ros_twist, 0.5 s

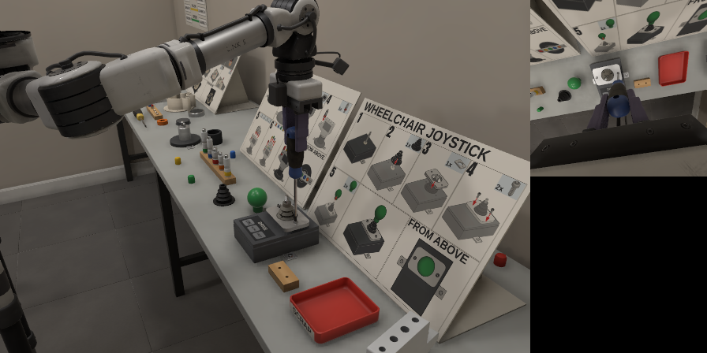R 654 -366 236, 0 0 -100, -15 -99 0, 31. Base. Camera 172 -987 541, 50 75 -43, 82 -57 -4

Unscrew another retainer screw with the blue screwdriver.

twist: {linear: {x: -0.002, y: 0.001, z: 0.010}, angular: {x: 0.00, y: 0.00, z: -1.35}}
gripper: {position: 0.022}
cmd_vel: {linear: {x: 0.000, y: 0.000}, angular: {z: 0.000}}
